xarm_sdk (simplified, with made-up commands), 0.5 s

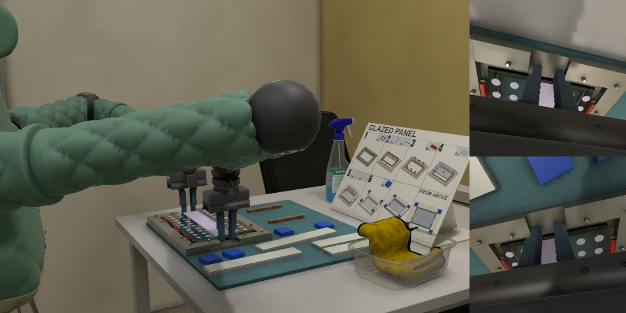R 614 21 37, -1 5 -100, -99 -13 0, 18. L 579 287 36, 0 -5 -100, 99 13 0, 18. Camera 234 -1225 476, 31 94 -18, 95 -32 -3
right.set_servo_cartesian([613.7, 21.1, 36.6, 179.9, 2.7, -82.6])
right.set_gripper_position(139)
left.set_servo_cartesian([578.6, 287.3, 35.7, -179.8, 2.9, 97.7])
left.set_gripper_position(140)

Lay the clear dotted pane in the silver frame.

right.set_servo_cartesian([611.8, 27.7, 33.3, 180.0, 4.0, -82.5])
right.set_gripper_position(140)
left.set_servo_cartesian([578.9, 281.9, 31.9, -179.8, 4.1, 97.7])
